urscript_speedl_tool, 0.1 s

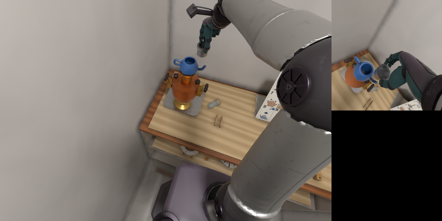R 159 402 556, 0 100 -2, -1 2 100, 48, tips 15 13 124, 24 77 126, 6 76 125, -10 42 56, -22 42 51. Base. Camera 856, 0 86 51, 100 0 0

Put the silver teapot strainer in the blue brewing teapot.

speedl(in_tool([0.062, 0.020, 0.098, -0.02, 0.00, -0.07]), a=5)
rq_move(167)
set_thumb([0.000, 0.000, 0.000])
set_index([0.000, 0.000, 0.000])
set_middle([0.000, 0.000, 0.000])
set_ring([0.000, 0.000, 0.000])
set_little([0.000, 0.000, 0.000])
set_base([0.000, 0.000, 0.00])
